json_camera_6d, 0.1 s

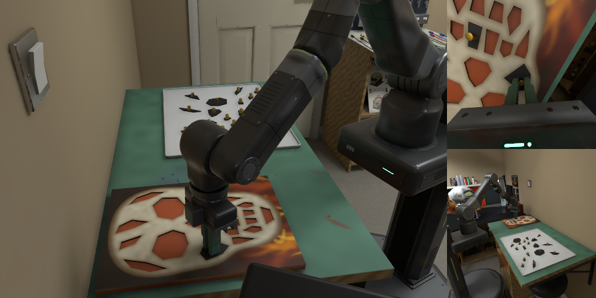R -24 188 740, 1 86 51, 55 42 -72, 11. Base. Camera 571, 0 -86 -51
{"arm": {"position": [-0.024, 0.188, 0.740], "rotation": [0.833, -0.285, 0.474, 0.553, 0.420, -0.719], "gripper": 0.011}, "base": [0.000, 0.000, 0.000]}

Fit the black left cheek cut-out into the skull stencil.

{"arm": {"position": [-0.024, 0.189, 0.741], "rotation": [0.833, -0.286, 0.473, 0.553, 0.421, -0.719], "gripper": 0.026}, "base": [0.000, 0.000, 0.000]}
